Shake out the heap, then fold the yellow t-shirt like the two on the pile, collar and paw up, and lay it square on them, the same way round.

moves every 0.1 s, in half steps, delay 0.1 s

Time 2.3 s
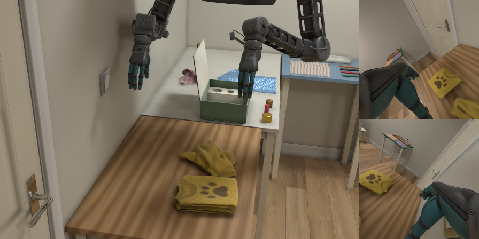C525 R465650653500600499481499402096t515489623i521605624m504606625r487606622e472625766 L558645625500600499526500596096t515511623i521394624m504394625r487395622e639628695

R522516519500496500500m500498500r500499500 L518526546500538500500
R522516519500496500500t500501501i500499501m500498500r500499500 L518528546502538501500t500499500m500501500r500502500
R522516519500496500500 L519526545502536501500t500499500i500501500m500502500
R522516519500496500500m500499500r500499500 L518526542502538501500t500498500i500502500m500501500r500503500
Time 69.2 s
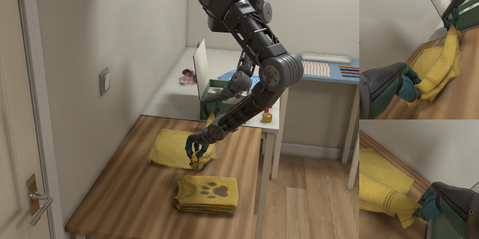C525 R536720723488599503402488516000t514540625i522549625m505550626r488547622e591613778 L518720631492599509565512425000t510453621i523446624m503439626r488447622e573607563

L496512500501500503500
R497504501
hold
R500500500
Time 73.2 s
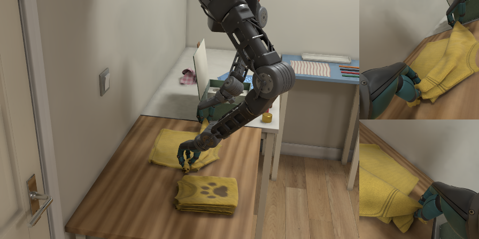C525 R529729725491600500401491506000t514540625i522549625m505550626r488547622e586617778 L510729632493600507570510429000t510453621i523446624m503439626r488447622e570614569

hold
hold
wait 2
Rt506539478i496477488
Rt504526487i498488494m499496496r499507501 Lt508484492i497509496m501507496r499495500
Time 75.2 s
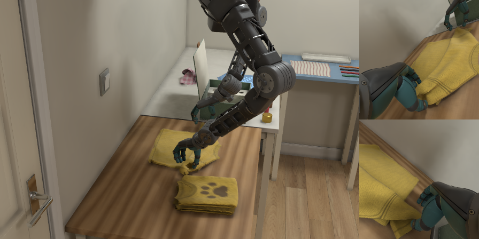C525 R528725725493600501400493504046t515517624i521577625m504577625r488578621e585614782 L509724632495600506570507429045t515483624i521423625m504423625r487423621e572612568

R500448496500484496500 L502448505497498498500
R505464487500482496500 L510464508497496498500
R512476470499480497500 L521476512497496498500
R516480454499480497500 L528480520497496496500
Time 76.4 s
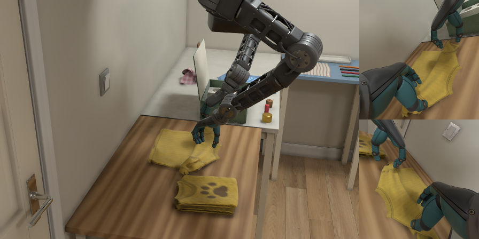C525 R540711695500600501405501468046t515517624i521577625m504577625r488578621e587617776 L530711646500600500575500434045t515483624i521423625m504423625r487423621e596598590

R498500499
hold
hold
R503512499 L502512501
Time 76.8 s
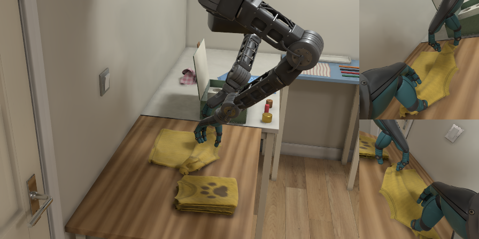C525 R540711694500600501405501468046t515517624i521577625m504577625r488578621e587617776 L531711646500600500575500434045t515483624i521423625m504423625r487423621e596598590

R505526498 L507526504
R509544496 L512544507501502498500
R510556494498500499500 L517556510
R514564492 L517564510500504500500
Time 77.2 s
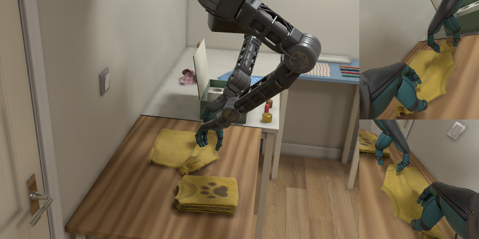C525 R542717694500600501405501468046t515517624i521577625m504577625r488578621e587618774 L532717647500600500574500433045t515483624i521423625m504423625r487423621e595601591

R516562493 L519562511500504500500
R513550493499500502500 L514550508
R507536495 L511536504
R504520497 L507520504
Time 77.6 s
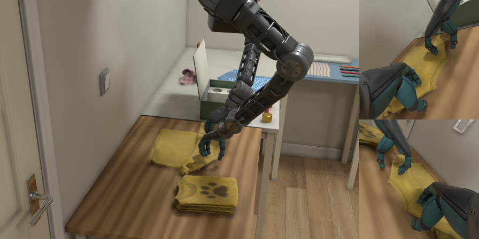C525 R544729692500600500405500468046t515517624i521577625m504577625r488578621e586623768 L536729649500600500573500432045t515483624i521423625m504423625r487423621e590608593

hold
R500500500
hold
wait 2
R500504500 L500504500500502500500
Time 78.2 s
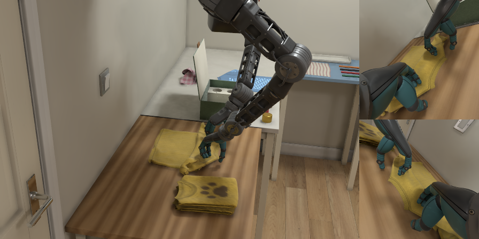C525 R544730692500600500405500468046t515517624i521577625m504577625r488578621e586624767 L536730649500600500573500432045t515483624i521423625m504423625r487423621e590609593

R500510500 L500510500
R500512500 L500512500
R500512500 L500512500
R500512500 L500512500
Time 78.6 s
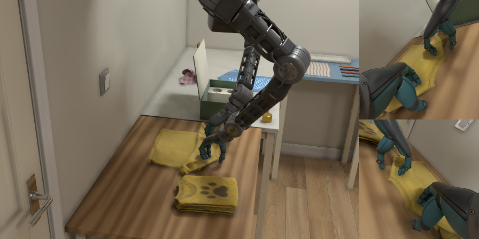C525 R544732692500600500405500468046t515517624i521577625m504577625r488578621e586624766 L536732649500600500573500431045t515483624i521423625m504423625r487423621e589611593

R500514500 L500514500
R502498501 L501496498
Ri501501500m501501502 Li500499500
L501498498
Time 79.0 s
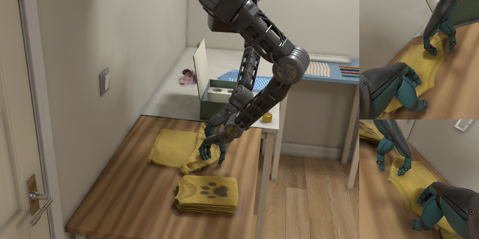C525 R544732692499600500405499468045t515517624i521577625m504577625r488577621e585624765 L536732649500600501573500431045t515483624i521423625m504423625r487423621e588611593

Rm501501501
Rm500501501
hold
Rt500502500i500498500m500499500r500498500 Lt500498500i500502500m500502500r500502500
Rt500505500m500498500r500494500 L500502500t500495500i500503500m500501500r500505500
R503504499t500502500r500498500 L500504500t500498500i500502500m500502500r500502500
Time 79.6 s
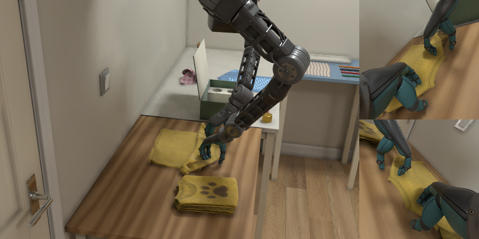C525 R544732692499600500405499468043t515518624i521576625m504576625r488576621e586624766 L536733649500600500573500431042t515482624i521424625m504424625r487424621e588611593

Rt500506499i500497500m500497499r500495500 L500504500t500493500i500504500m500502500r500505500
Rt500502500m500497500r500499500 L503504499t500499500i500503500m500503500r500501500
Rt500505500m500498500r500496500 L503504499t500496500m500501500r500504500
R500502500t500499500r500501500 Lt500501500i500501500m500502500r500499500
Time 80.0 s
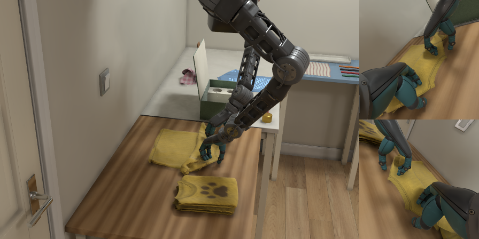C525 R544733692499600500405499468036t515522624i521573625m504573625r488572621e586624765 L536733650500600501573501431036t515478624i521427625m504426625r487428621e588611593

R500504500t500506499i500496500m500498500r500496500 Lt500495499i500503499m500501500r500504500
Rt500501500i500497500m500497500r500499500 Lt499499500i500503500m500503500r500501500
Rt500505500m500499500r500497500 L502504497t500496499m500501500r500504500
Rt500498501m500499501r500501500 Lt500501501i500500501m500501501r500500501
Rt500506499i500496499m500499500r500496500 Lt500495499i500503499m500501500r500503500
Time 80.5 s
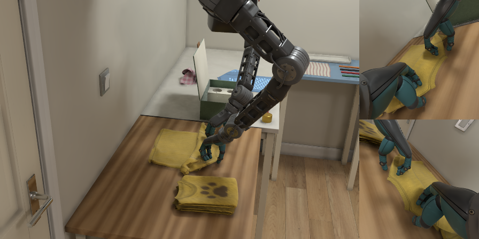C525 R544733692499600500405499468030t515526624i521571625m504571625r488570621e585625765 L536733650500600501573501431030t515474624i521429625m504428625r487431622e588611593

R502504501t500500501i500499500r500498500 Lt500501501i500502500m500501501r500502500
Rt500504499i500498500r500497500 Lt500499500i500503500m500504500
Rt501513497i499493499m500496500r500498500 L503504499
Rt500501500i500501501m500501501 Lt500494499i500503500m500501500r500502500
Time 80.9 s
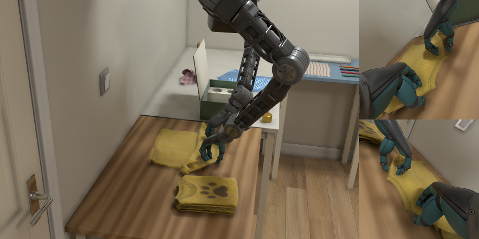C525 R544733692499600500405499468026t515529624i521569625m504570624r488567621e585625765 L536733650500600501573501431028t515474624i521431625m504430625r488432622e588612593

Rt501509498i500496499m500499500 Lt500499500i500501500m500501500r500499500
Rt499491502i500501501m500499501r500502500 Lt500494499i500504499m500501500r500504500
R502504501t500496501i500498500m500498501r500499500 Lt500501501i500502500r500502500
Rm500497501 Lt500500501i500503500m500504500r500502500
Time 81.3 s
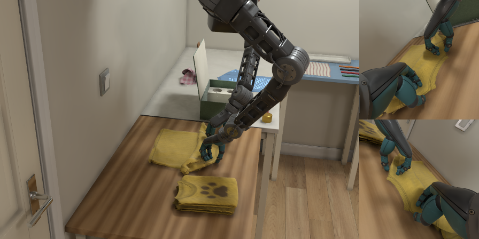C525 R544733692499600500405499468019t515533623i521566625m504568625r488567621e585625765 L536733650500600501573501431022t515470624i521433625m504432625r488434622e588612593

Rt500501500i500501500m500501500r500496500 Lt500498500m500500501r500502500
Rt500508498i500497499m500499499 Lt501483495i500509498m500504499r500503500
Rt500501500i500500501m499500500r500497500 Lt503472489i499516495m500507498r500503500
Rt501510497i500494499m500496500 Lt504470487i499518494m500509497
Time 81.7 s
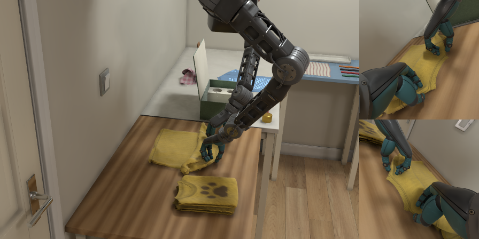C525 R544733692499600500405499468016t515534623i521565625m504567624r488563621e585625765 L536733650500600501573500431003t516457620i521441624m504436624r488438622e588612593

Rt500497501i500497500m500497501 L502504497t502482491m500507498r500502500
R501504503501500498500m500497501 L501504498t502486494i500511496r500503500
R501504503t500501500i500497499m500499500r500498500 Lt501490496i500510497m500503500
Rt502518494i499489497m500496499 Lt501494498i500508498r500503500
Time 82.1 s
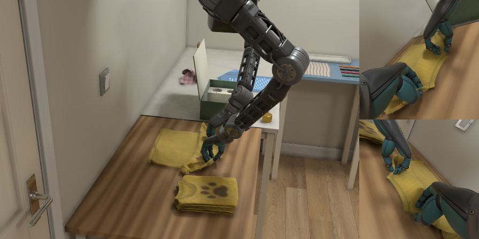C525 R544733692500600500405500468015t515533624i521562625m504564625r488562621e585625765 L536733650500600501573500431000t516455620i521441624m504440623r488440622e588612593

Rt503530487i499483494m500493497r500498500 Lt500495498i499507498m500502500
Rt504530485i499482493m500492497 Lt501491496i499509497m500503499r500502500
Rt503521489m500493498r500498500 Lt501491496
R499504502t503516492i500486495r500497500 Lt501491497
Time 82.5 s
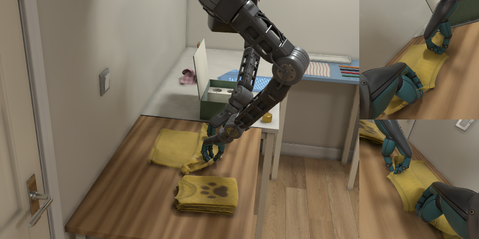C525 R545733692500600500405500468000t516548619i520557624m504556622r488559621e585625765 L536733650500600501573500431000t516456620i520442624m504440624r488443622e588612593

Rt502513494i500487496r500497500
Rt501509497i500489497m500500501r500497500
Rt501507497i499491497r500497500 Lt501490496i500509497m501503499
Rt501507497i500492497 Lt503479490i500516494m501507498
Rt501508497i500491497m500499500r500498500 L501504498t504475486i499519492m501508497
Rt503519491i499485494m500496499 Lt503474486m500509497r500501500
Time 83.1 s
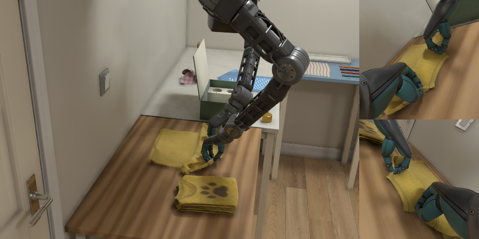C525 R544733692500600500405500468000t516547620i521555624m504555623r488554621e585625765 L536733650500600501573500431000t517455621i522442624m504441624r488443622e588612593

Rt504524486i498482492m501494497 Lt503474485i499520491
Rm501494497r500499500 L499502497r500501500
Ri498481491m501494497 L499504497t504473485i500521491m501508496r500502500
Rt504516490i495490495r500499500 Lt502473485m501509496
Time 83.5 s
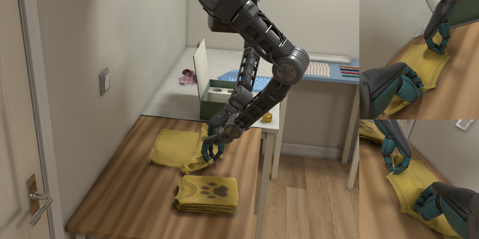C525 R544734692500600500405500468000t516556617i525548622m504554623r488553621e585625765 L536733650500600501573500431000t518455621i525442624m504442624r488444621e588612593

Rt499483510i498506505m499501503r500496500 L500500500
Ri500506505 Li499522491
Rt500485509i499503503m500500503r500496500
R499504502t501488506i499499500m500497501r500497500
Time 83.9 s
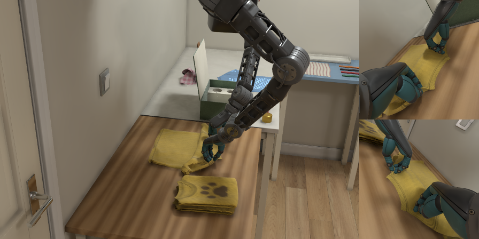C525 R545733692500600500405500468000t514558618i522548624m504552624r488550621e585625765 L536733650500600501573500431000t515454621i518440625m505442624r488446621e588611593

Rt501489506i499497500m501496501 Lt506473484m500509496
Rm501495500 Li503523490
Rt501490505
Rt502501499i498491497m501495498 Lr500501500
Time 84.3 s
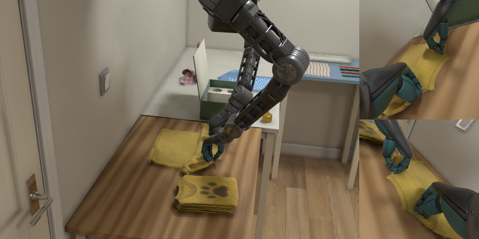C525 R544733692500600500405500468000t514557621i523551626m504550626r488547621e585625765 L536733650500600501573500431000t514454621i517441625m504443624r488446621e588611593

Rt504514491i497482492m501491495
Rt506523484i496476488m502488493
hold
Rt507522486
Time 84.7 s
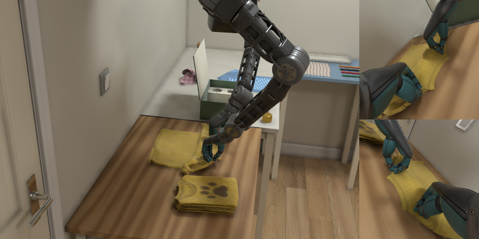C525 R544733692500600500405500468000t512559618i521548625m502549624r488547621e585625765 L536733650500600501573500431000t514454621i517441625m504443624r488447621e588611593

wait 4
Rt507520487
hold
hold
hold
Ri497480489
hold
hold
hold
Rm503490495
hold
hold
hold
R501490503499506506500
R500478504497512510500t506513492i498487493m503493496r500502500
R501480503t504495501i499499498m502500498r500505500
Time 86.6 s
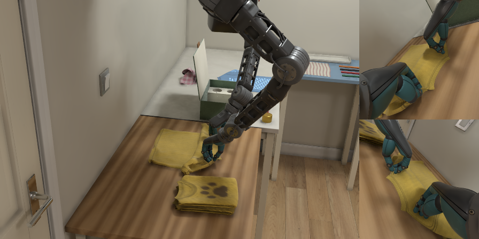C525 R544733692499600500405499469000t512560618i521546624m502548625r488547621e586625765 L536733650500600501573500431000t514454621i517441625m504443624r488447621e588611593

Rt503480506i500509501m502508500r500509500
R498498499t502477507i500510502m500508501r500508500
Rr500506500
Rt500477508i501510503
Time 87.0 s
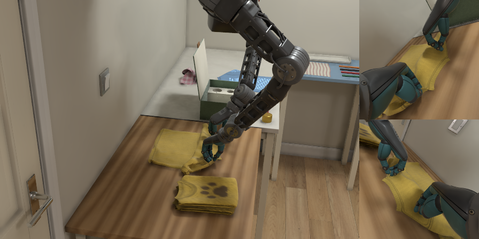C525 R544730692496600499404495473000t514559616i521548623m504551624r488556621e587623765 L536733650500600500573500431000t514454621i517441625m504443624r488447621e588611593

Rt500470507i502517503m500513502r500510500
Rt500466507i502518504r500513500
Rt499467507i503520505m500512502r500510500
Rt499467508i503521506m499511502r500506500
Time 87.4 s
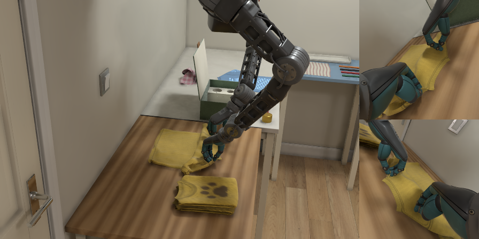C525 R544730692496600499404495473000t514555614i521547621m503556623r488566621e587623765 L536733650500600500573500431000t514454621i517441625m504443624r488447621e588611593

Rt498469507i504520506m499512502
Rt500488501i500508501m500507501
Rt500497501i499503500
Rt501499501i498502499m501502500
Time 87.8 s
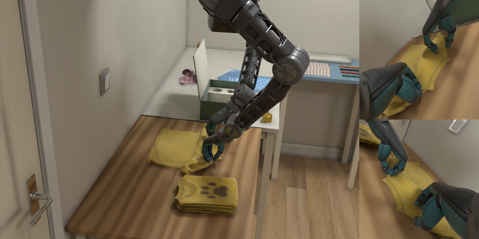C525 R544730692496600499404495473030t512524622i525569627m503568625r488570621e587623765 L536733650500600500573500431000t514454621i517441625m504443624r488447621e588611593

Ri498500499
Rt501501501
Rt501501501
Rt501501501
hold
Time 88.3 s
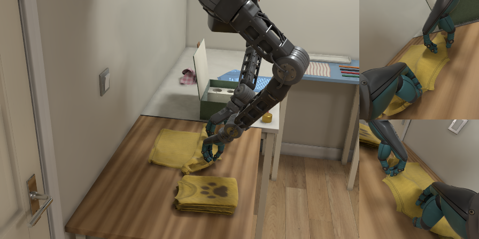C525 R544730692496600499404495473030t514524624i522570626m504569625r488570621e587623765 L536733650500600501573500431000t514454621i517441625m504443624r488447621e588611593

Rt501500501i499500499
hold
R498500499501502503500
R491504500500504504500
R485506498500506504500
R486504501498506503500
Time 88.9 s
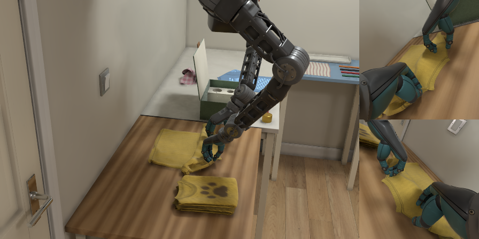C525 R543731692494600499403494475030t514524625i521570625m504569625r488570621e587624764 L536733650500600500573500431000t514454621i517441625m504443624r488447621e588611593

hold
hold
hold
R498502499
R498506499
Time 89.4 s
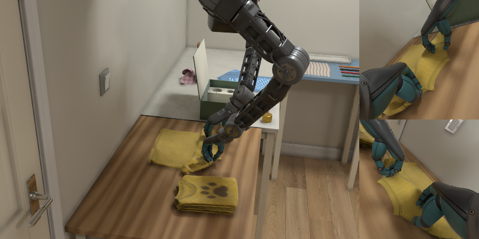C525 R542731692493600498403492477030t514524625i521570625m504569625r488570621e587624764 L536733650500600500573500431000t514454621i517441625m504443624r488447621e588611593

R498510499
R500512500
R500512500503500499500
R500512500
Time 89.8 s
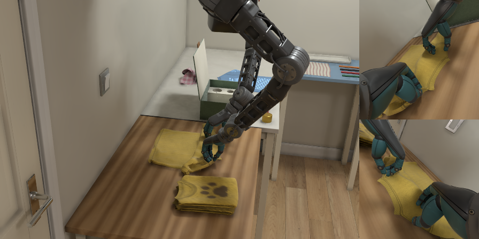C525 R541733692492600498403492477030t514524625i521569625m504569625r488570621e586625763 L536733650500600500573500431000t514454621i517441625m504443624r488447621e588611593

R500500500500500500500 L500500500
Rt501501500m501501501
hold
hold
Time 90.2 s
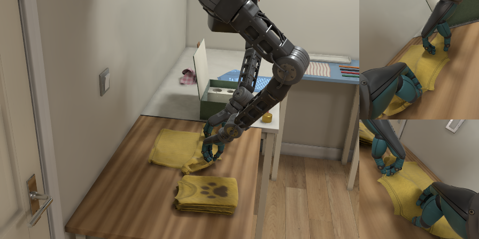C525 R541732692493600498403492477030t514524625i521569625m504569625r488570621e586625763 L536733650500600500573500431000t514454621i517441625m504443624r488447621e588611593

hold
Ri500500501
R502502501t500503499m500499500r500494500
Rt501509498i500497499m500498499
R502504501t501515497i500493498m500496499
Rt501512497
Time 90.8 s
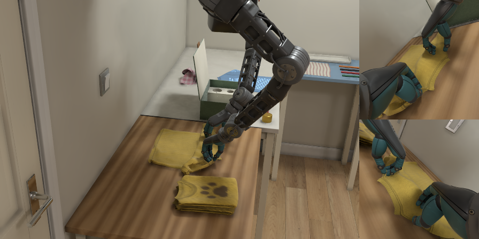C525 R541732692492600498403492477024t515529624i521568625m504568625r488565621e586625763 L536733650500600500573500431000t514454621i517441625m504443624r488447621e588611593

Rt500506499i500496500r500499500
R502504501t500499500i500499500r500498500
R502504501501500498500t500496501i500501500
R502504501t500496501i500501500r500498500
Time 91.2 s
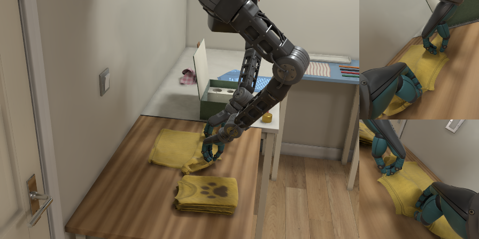C525 R541733692492600498403492477013t516536622i521563624m504565624r488563621e586625763 L536733650500600500573500431000t514454621i517441625m504443624r488447621e588611593

Rt500496502i500502501m500499501
R502506501t500497501i500502501
Rt500497501m500500501
Rm500500501r500499500
R503504502
Rt500498501r500501500
Rt500499500m500501500r500499500
Rt500506499i500498500m500499500
Rt501513496i500494498m500497499
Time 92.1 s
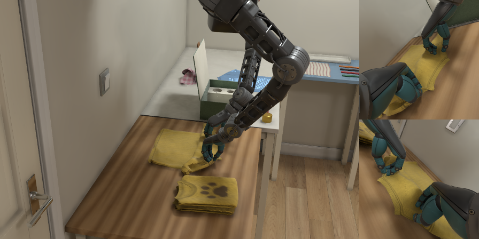C525 R541733692492600499403492477017t516532624i521564625m504565624r488561621e586625762 L536733650500600500573500431000t514454621i517441625m504443624r488447621e588611593

R502506501t501515495i500493498m500496499
Rt502517494i499491497m500494499
Rt501514495i499492498m500494499
Rt501511495r500499500
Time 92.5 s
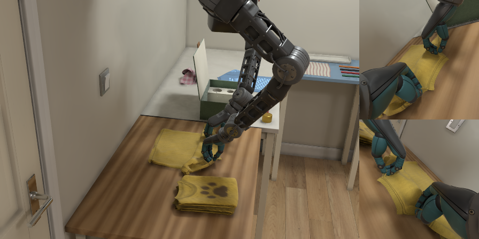C525 R541733692492600499403492477001t516545620i521559623m504561623r488560621e586625762 L536733650500600500573500431000t514454621i517441625m504443624r488447621e588611593

Rt501509496r500498500
Rt501506498i500494499m500498500
R503506502t500501500i500496500m500499501
Rt501505498i500494498m500498500r500498500
Rt500505498i500495498
Rt501510496i500492497m500497499r500498500
R503504502t502516493i500488496m500495499
Rt503524488i499483494m500492498
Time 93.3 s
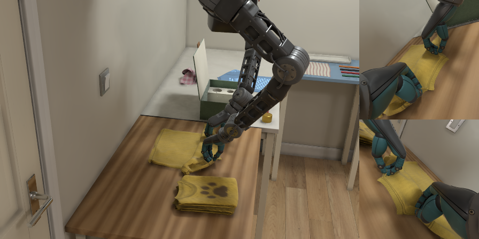C525 R541733692492600499403492477000t516544621i521559624m504559623r488557621e586626762 L536733650500600500573500431000t514454621i517441625m504443624r488447621e588611593

R503506502t503526485i499482492m501492497
Rt503527485i499481492m501492497r500499500
Rt504528484i499480491r500498500
R503504502m500492497
Ri499479491
